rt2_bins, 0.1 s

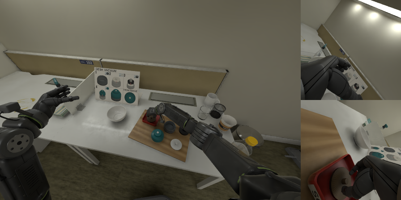R 644 -74 43, 31 -10 -95, 29 96 0, 19, tips 13 18 104, 13 62 105, 6 37 62, -9 34 55, -18 32 50. L 477 254 458, 67 -73 -11, -74 -68 4, 81, tips 13 10 103, 18 -89 104, 3 -89 105, -11 -90 102, -24 -88 86. Base. Camera 136 -8 719, 71 -8 -69, -11 -99 0

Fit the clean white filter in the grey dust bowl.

0 121 124 138 128 129 126 240 128 124 129 128 130 129 128 128 129 128 128 129 128 128 129 128 128 128 128 128 128 0 128 128 128 128 128 128 128 128 128 128 128 128 128 128 128 128 128 128
